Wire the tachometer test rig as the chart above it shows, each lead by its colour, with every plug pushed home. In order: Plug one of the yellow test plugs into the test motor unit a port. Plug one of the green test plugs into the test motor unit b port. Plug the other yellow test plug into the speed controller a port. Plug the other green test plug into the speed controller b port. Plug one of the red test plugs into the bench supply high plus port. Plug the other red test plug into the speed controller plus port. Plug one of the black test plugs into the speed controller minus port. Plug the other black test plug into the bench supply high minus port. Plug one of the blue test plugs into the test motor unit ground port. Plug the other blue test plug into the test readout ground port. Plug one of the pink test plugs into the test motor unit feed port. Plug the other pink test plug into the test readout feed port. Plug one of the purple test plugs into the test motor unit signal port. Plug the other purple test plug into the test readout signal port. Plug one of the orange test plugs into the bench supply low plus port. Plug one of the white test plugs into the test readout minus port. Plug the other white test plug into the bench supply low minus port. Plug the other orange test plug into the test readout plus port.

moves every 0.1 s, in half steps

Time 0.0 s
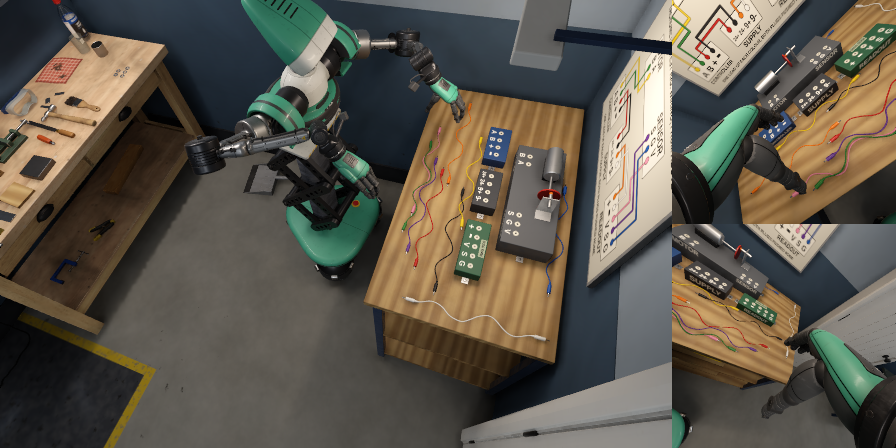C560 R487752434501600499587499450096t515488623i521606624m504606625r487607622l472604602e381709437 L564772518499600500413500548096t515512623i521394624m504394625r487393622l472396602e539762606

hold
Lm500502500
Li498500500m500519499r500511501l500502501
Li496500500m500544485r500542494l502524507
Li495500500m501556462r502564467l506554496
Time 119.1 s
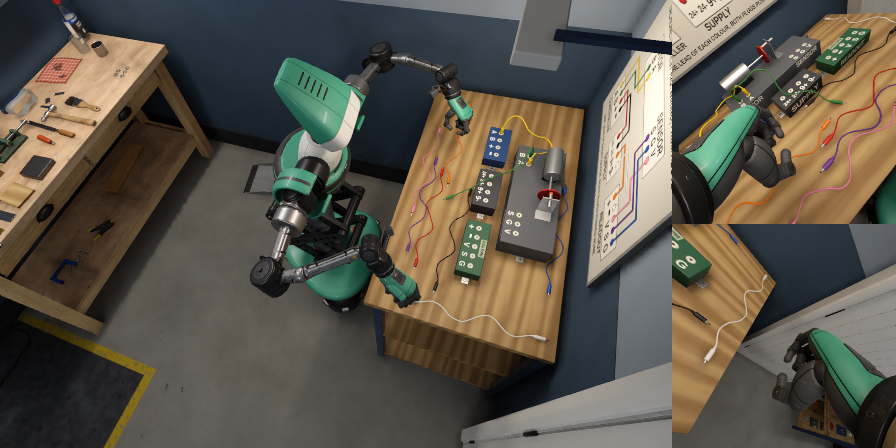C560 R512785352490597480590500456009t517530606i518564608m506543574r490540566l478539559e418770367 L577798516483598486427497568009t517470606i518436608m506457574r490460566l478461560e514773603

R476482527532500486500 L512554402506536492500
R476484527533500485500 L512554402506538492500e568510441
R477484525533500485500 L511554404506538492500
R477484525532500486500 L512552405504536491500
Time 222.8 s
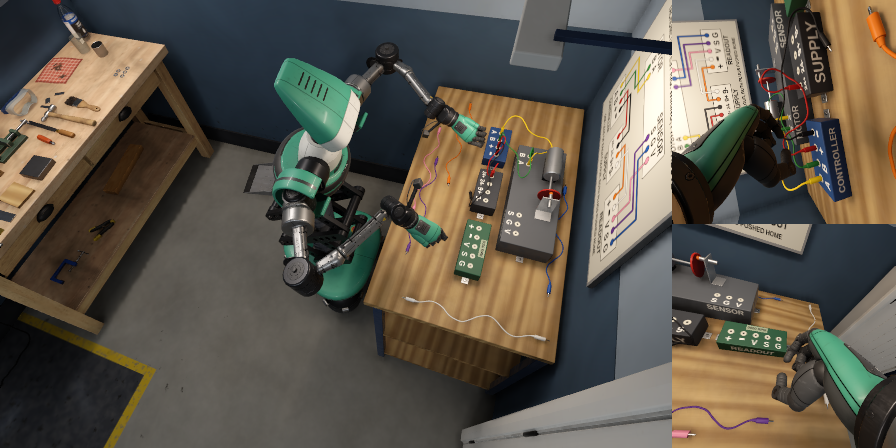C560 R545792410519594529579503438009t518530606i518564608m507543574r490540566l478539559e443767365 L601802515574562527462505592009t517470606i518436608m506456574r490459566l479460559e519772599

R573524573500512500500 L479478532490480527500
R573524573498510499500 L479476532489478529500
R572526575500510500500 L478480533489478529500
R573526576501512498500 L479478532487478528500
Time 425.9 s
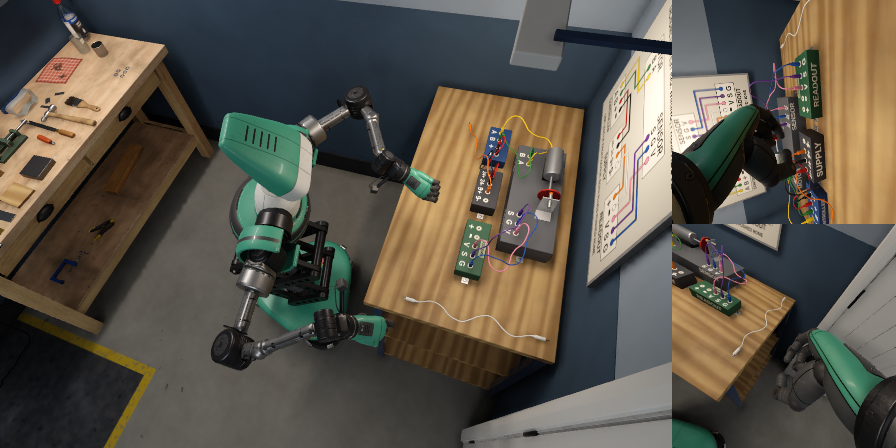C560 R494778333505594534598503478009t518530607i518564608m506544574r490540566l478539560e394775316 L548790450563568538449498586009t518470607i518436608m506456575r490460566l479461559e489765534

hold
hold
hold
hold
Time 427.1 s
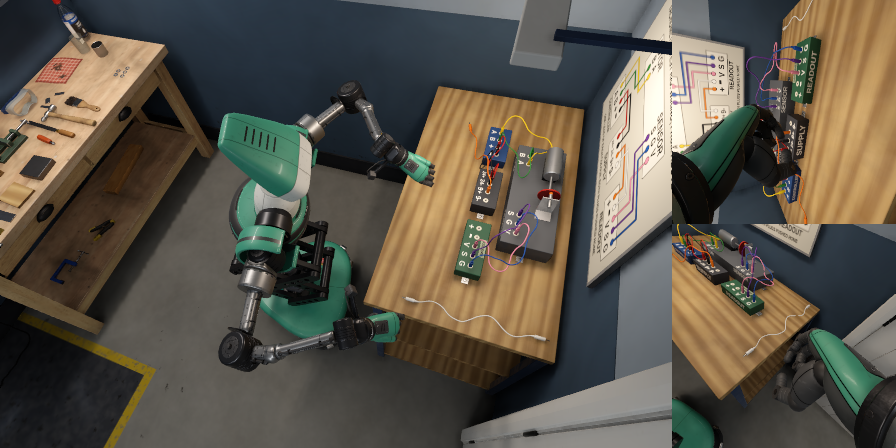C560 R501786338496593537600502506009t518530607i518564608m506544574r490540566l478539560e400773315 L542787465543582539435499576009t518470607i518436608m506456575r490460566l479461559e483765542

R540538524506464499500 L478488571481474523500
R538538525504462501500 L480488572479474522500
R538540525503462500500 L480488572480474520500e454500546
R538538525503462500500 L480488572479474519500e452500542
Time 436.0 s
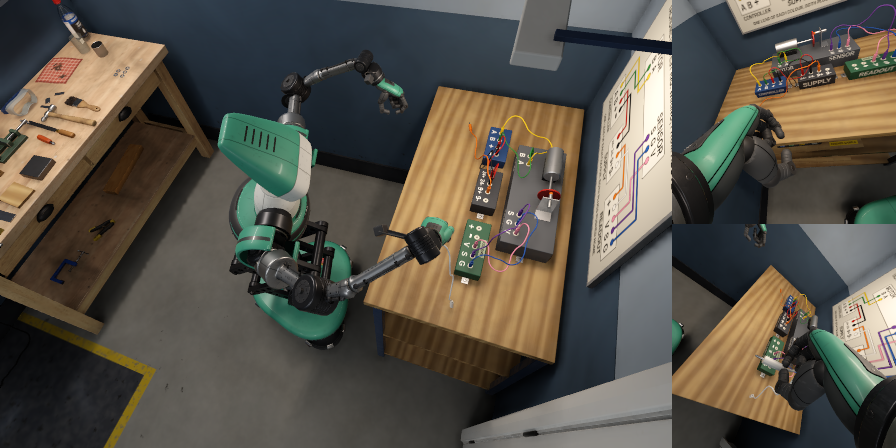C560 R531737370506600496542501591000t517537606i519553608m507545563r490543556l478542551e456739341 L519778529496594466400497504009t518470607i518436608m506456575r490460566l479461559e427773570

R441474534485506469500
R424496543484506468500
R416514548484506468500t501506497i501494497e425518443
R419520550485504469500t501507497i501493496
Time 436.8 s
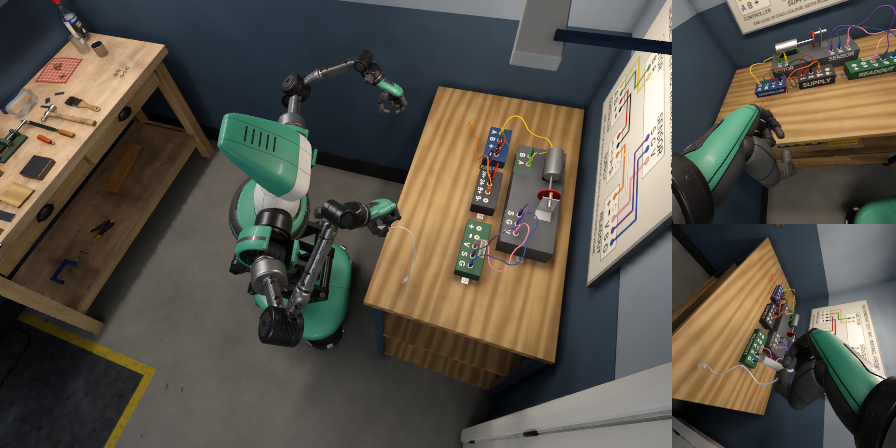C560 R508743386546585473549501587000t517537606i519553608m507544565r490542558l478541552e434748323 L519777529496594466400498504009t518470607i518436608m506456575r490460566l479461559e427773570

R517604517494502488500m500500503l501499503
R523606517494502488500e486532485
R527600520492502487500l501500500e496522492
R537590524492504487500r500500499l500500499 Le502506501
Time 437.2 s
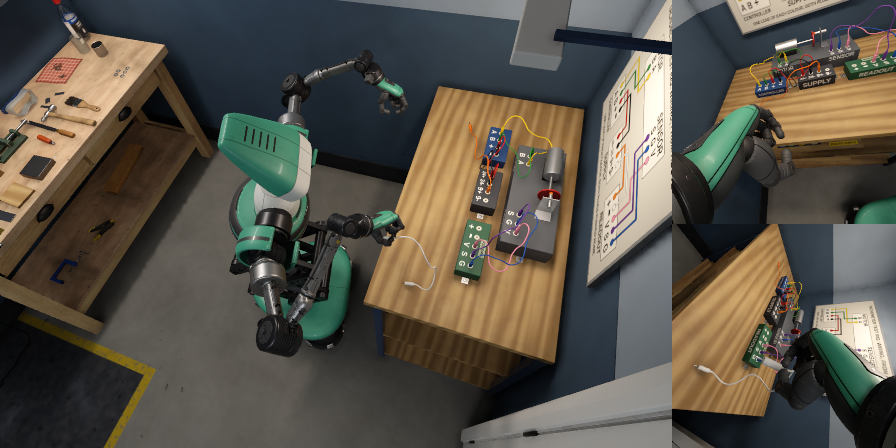C560 R513765390553578468551501586000t517537606i519553608m507544567r490541560l479540555e432755319 L519777529496594466400498504009t518470607i518436608m506456575r490460566l479461559e427773570

R556576528492504484500
R574562534490506483500
R585550540490506480500r500500501l500500501
R591546542490506480500m500500501
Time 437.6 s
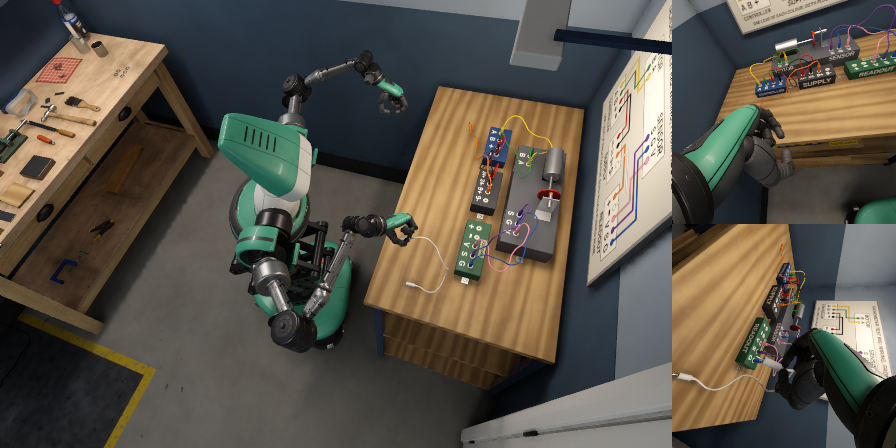C560 R525777396559571462554501584000t517537606i519553608m507544567r490541559l478540554e443756324 L519778529496594466400497504009t518470607i518436608m506456575r490460566l479461559e427774570

R594544541488506479500e577494547
R594544541488508479500r500500501l501500501
R594542541488508479500
R594544541487508481500
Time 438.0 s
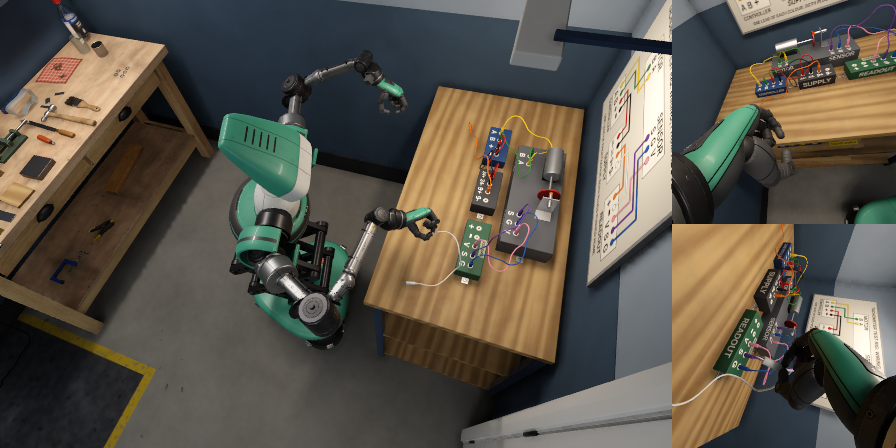C560 R547788405567557452558500581000t517537606i519553608m507544568r490541561l479540555e459756335 L519778529496594466400498504009t518470607i518436608m506456575r490460566l479461559e427774570

R594544541487508481500
R594544541487508481500
R594544541487506481500e561528579
R592544537487506481500e554530582
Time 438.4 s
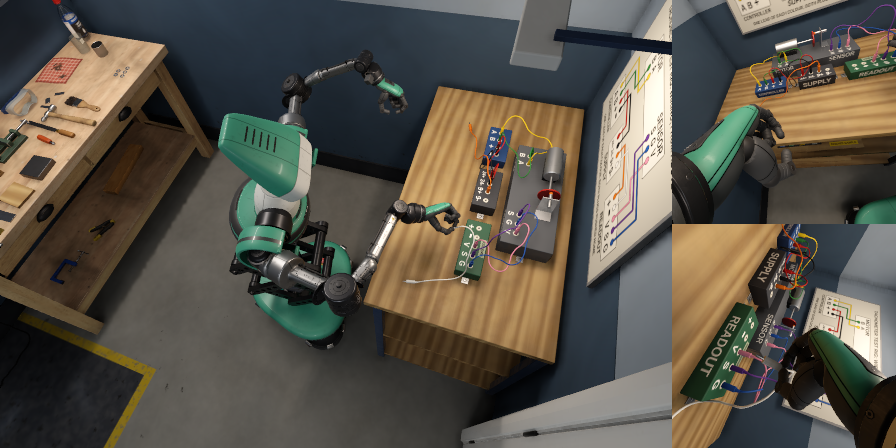C560 R566797414571543444562499578000t517537606i519553608m507544568r490541561l479540556e474761350 L519777529496594466400498504009t518470607i518436608m506456575r490460566l479461559e427774570

R586538528489506482500e545532577
R579534518492506487500
R569526501496504492500
R558518488
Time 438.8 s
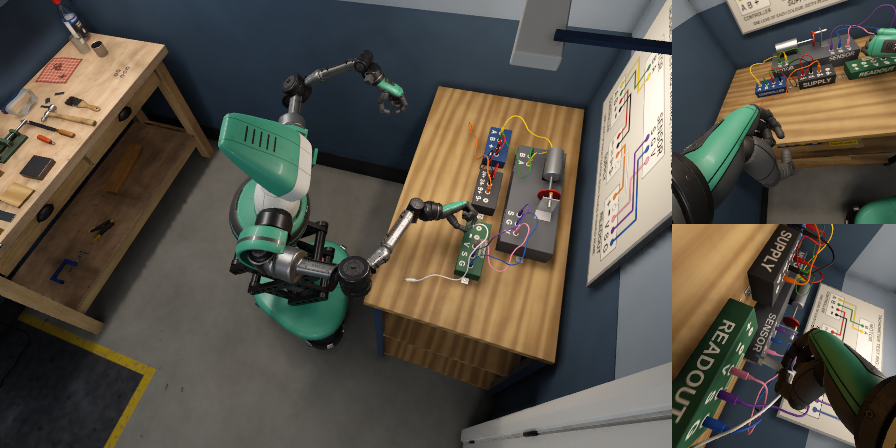C560 R583804418572533439565498576000t517537606i519553608m507544568r490541561l479540556e481768364 L519778529496594466400497504009t518470607i518436608m506456575r490460566l479461559e427774570

R547510483500500497500
R535506486
R519502491
hold
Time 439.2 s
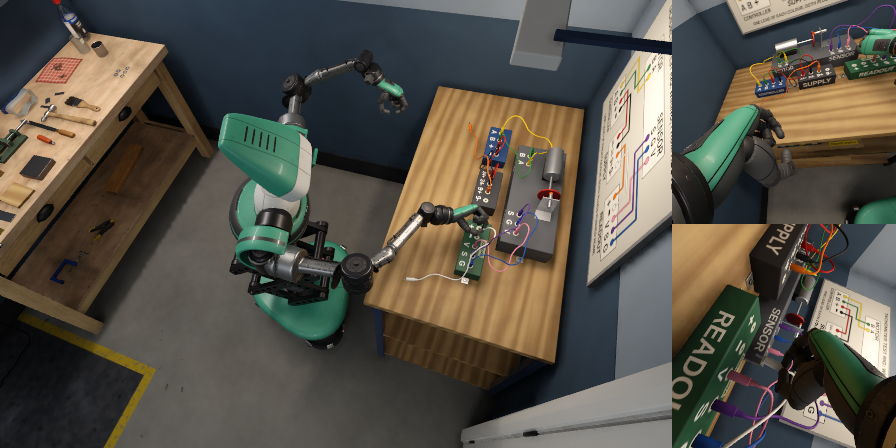C560 R590806416573532439565498576000t517537606i519553608m507544568r490541561l479540556e482771367 L519778529496594466400497504009t518470607i518436608m506456575r490460566l479461559e427774570

Rr500500499l500500499
Rm500500499r500500498
Rm500500498l500501498
hold
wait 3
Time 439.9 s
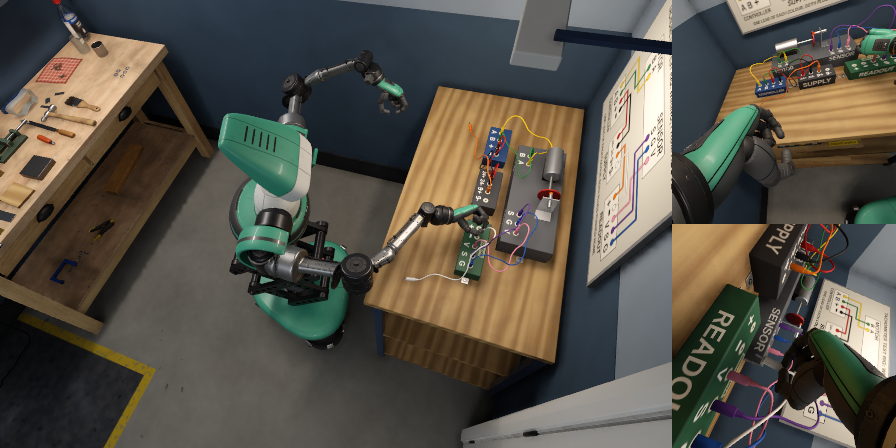C560 R590806416573532439565498576000t517537606i519553608m507544566r490541559l478541554e482771367 L519778529496594466400497504009t518470607i518436608m506456575r490460566l479461559e427774570

R501506498496500495500
R503512500493500490500
R503516500491500489500
R503512500492500487500
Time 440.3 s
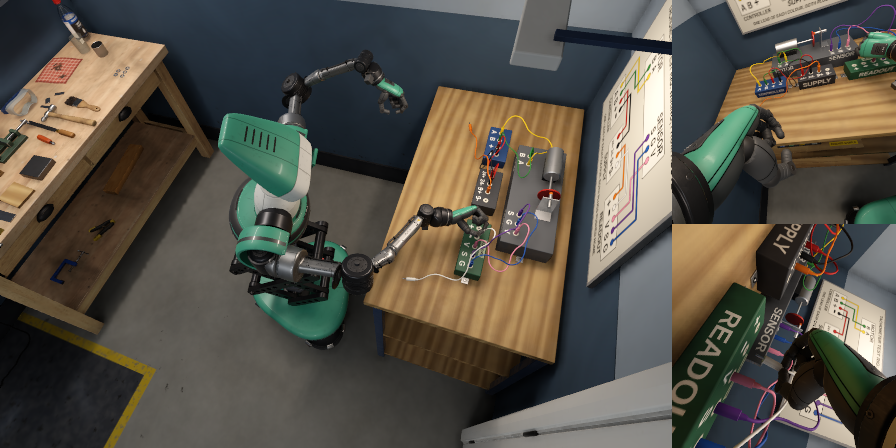C560 R591807416574525438564497576000t517537606i519553608m507544566r490541559l478541554e482773368 L519778529496594466400497504009t518470607i518436608m506456575r490460566l479461559e427774570

R501508498494500491500m500500499r500501499
hold
Rt501506497i501495496m500500498r500501498l500500499
hold
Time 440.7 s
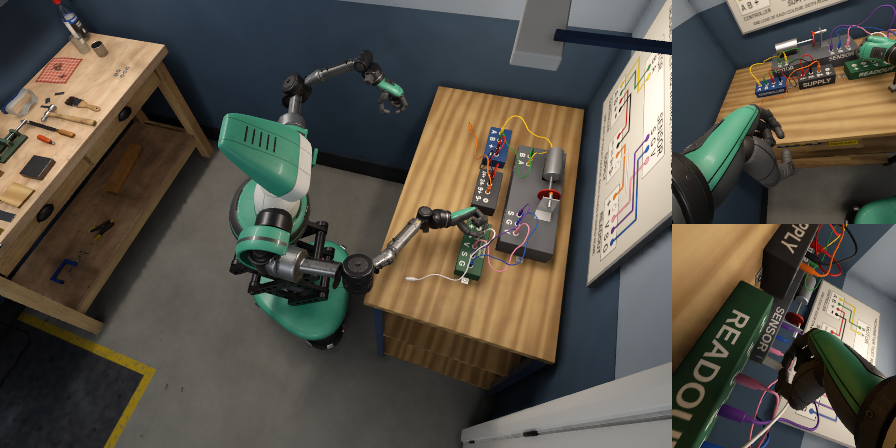C560 R591808415575521438564497577000t517537606i519553608m507544565r490542558l478541553e482774368 L519778529496594466400497504009t518470607i518436608m506456575r490460566l479461559e427774570

Ri501495497m500501498r500501498l500501498
hold
hold
hold
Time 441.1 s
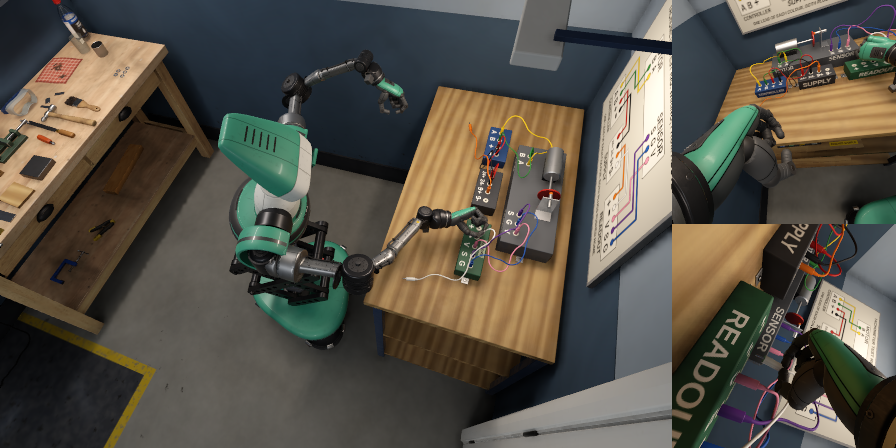C560 R591808415575521438564497577000t518537606i520553608m507545563r490543557l478542551e482774368 L519778529496594466400497504009t518470607i518436608m506456575r490460566l479461559e427774570

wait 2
R500502500e500494503
R499506502
R499506502501500498500
R497506500
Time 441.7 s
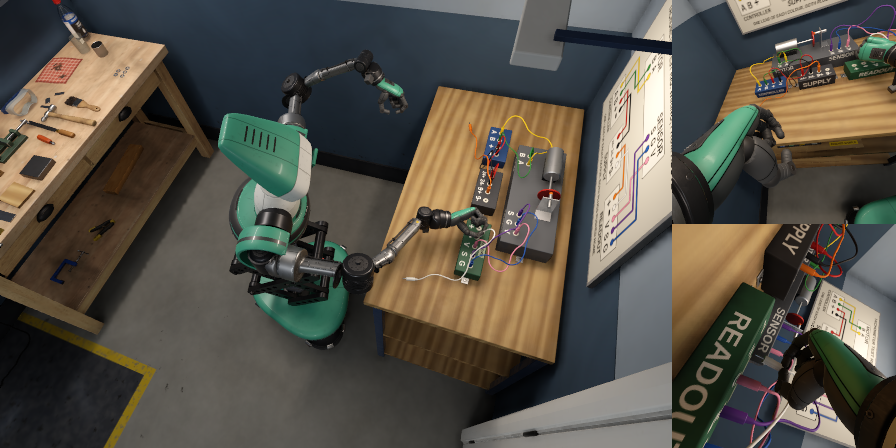C560 R591809416576520438564496577000t518537606i520553608m507545563r490543557l478542551e483774369 L519778529496594466400497504009t518470607i518436608m506456575r490460566l479461559e427774570

R498504499
R497506500
R497510500
R499510502
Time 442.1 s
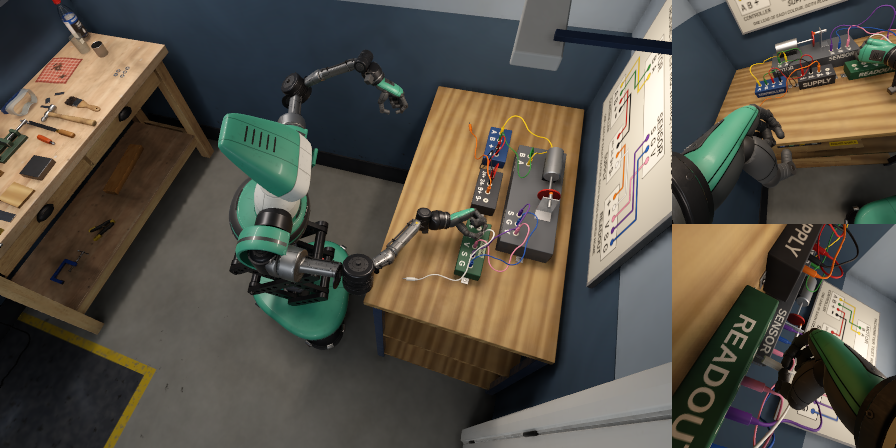C560 R591811416576520438564496577000t518537606i520553608m507545563r490543557l478542551e483775368 L519778529496594466400497504009t518470607i518436608m506456575r490460566l479461559e427774570

R499506502
hold
hold
hold
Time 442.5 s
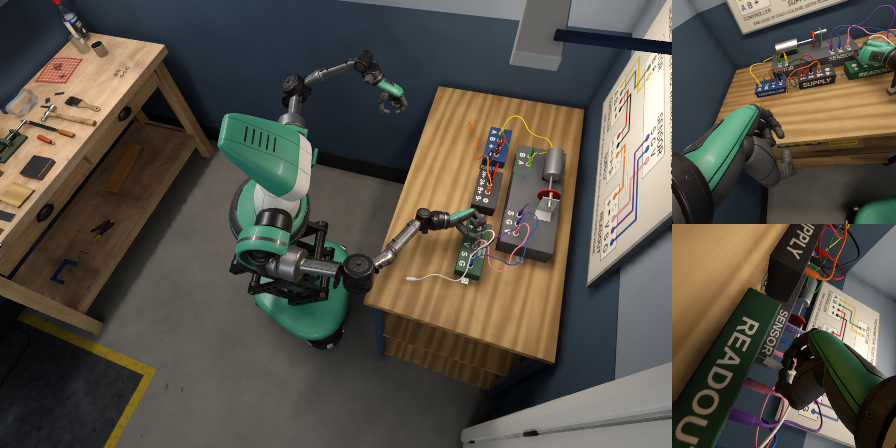C560 R590811416576520438564496577000t517537606i520553608m507545563r490543557l478542551e483776369 L519778529496594466400498504009t518470607i518436608m506456575r490460566l479461559e427774570

Rt501506497i501494496m500500499r499500499
Rt501507497i501493496
Rt501508496i501492495
Rt501509495i500491495
Rt501511494i500489493
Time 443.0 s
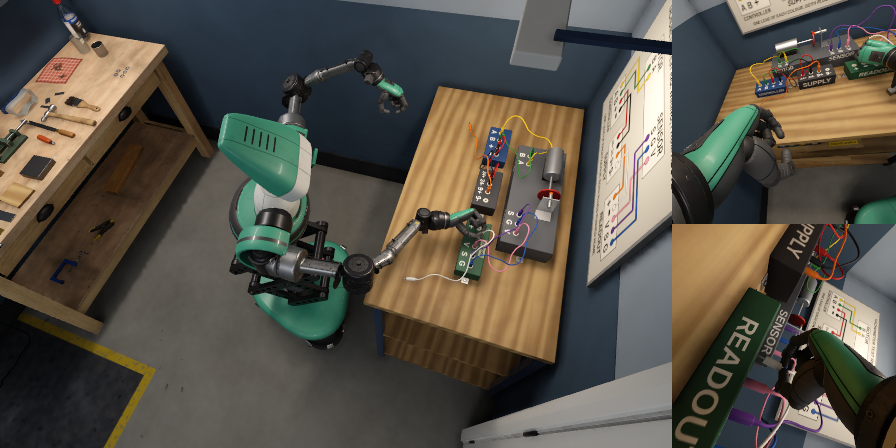C560 R591811416576520438564496577000t518538606i522553608m507545563r489543556l478542551e483775369 L519778529496594466400498504009t518470607i518436608m506456575r490460566l479461559e427774570

R495504504
R488504506
R487504508t502512494
R490506507
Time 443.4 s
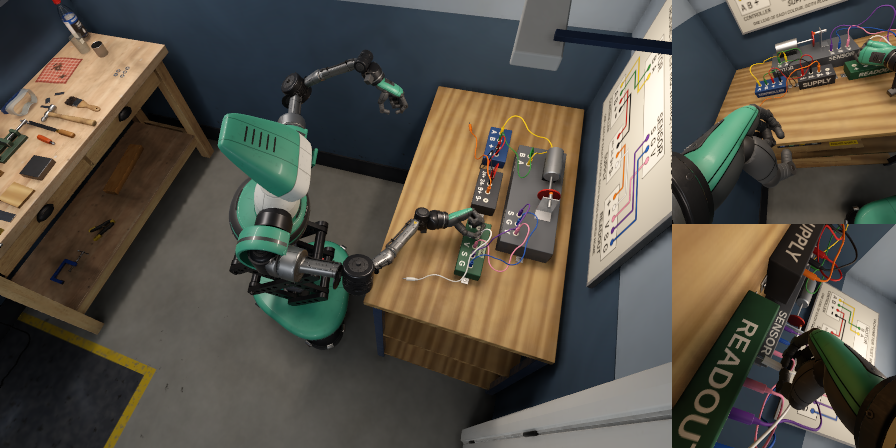C560 R589811417576520438564495576000t516538606i520553609m507545563r489543556l478542551e483775368 L519778529496594466400498504009t518470607i518436608m506456575r490460566l479461559e427774570

R492512507502500504500
R495518504504500508500
R498524503507500510500
R499524502509500511500
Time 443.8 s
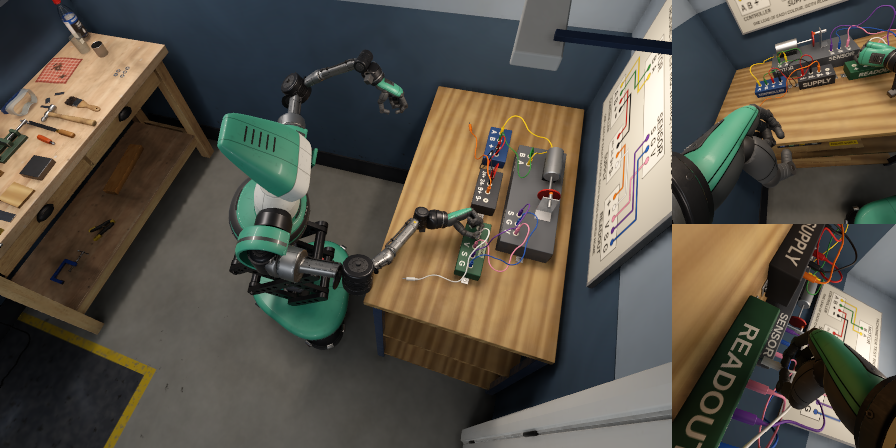C560 R589812417575524438565495576000t516538607i520553609m507545563r489543556l478542551e483776368 L519777529496594466400498504009t518470607i518436608m506456575r490460566l479461559e427774570

R498530503508498513500
R496538502507498515500
R496544502508498516500
R500542500508500516500
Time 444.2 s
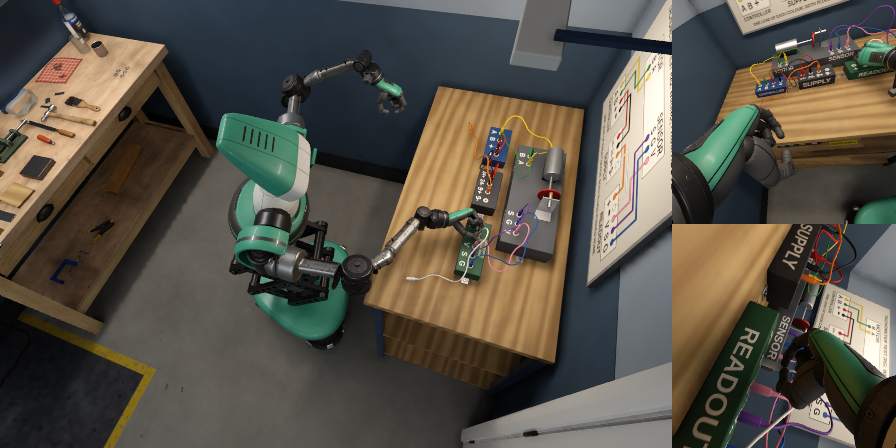C560 R588814417573532440564496576000t516539607i520554609m507545563r489543556l478542551e482776368 L519777529496594466400498504009t518470607i518436608m506456575r490460566l479461559e427774570

R499544502
R499542502
R499526502
R499512502e500490497
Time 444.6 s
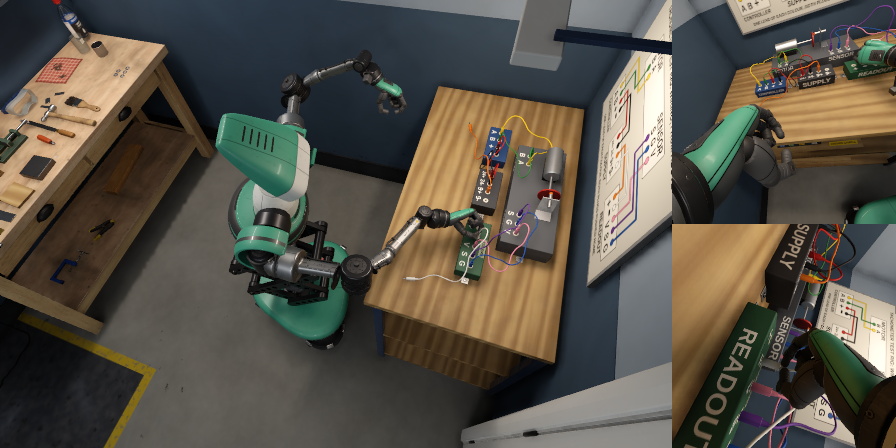C560 R588814417572536440565496576000t516539607i520554609m507545563r489543556l478542551e482775368 L519777529496594466400498504009t518470607i518436608m506456575r490460566l479461559e427774570

R499508502
R499508502
hold
hold
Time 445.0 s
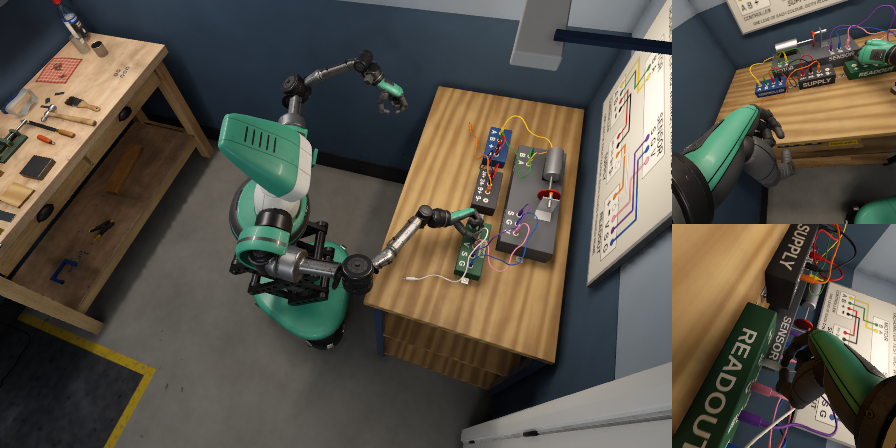C560 R588814417571537440565497576000t517539607i520554609m507545563r489543556l478542551e482774368 L519777529496594466400498504009t518470607i518436608m506456575r490460566l479461559e427774570

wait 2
Rt502510494m500500501r500500501
Rt502504497i500495496m500499505r501498503l500499501
Rt501497499i499503498m499501507r500499505l501499504
Rt501494500i499507499m499499509r500499506l501498505
Rt501494501i499508500m500499508r500499504
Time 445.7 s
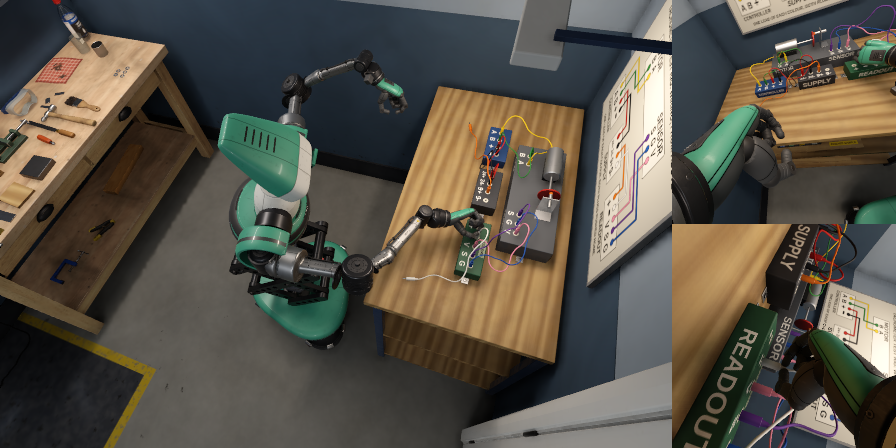C560 R588814417571537440565497576000t517536606i519556607m506545569r490541561l478541555e482774368 L519777529496594466400498504009t518470607i518436608m506456575r490460566l479461559e427774570

Ri498507501m500498505r500500502
Ri499502500m500500502r500500502l500500502
Rt500500499r500500502
R495496504i500499500r500500502l500500502
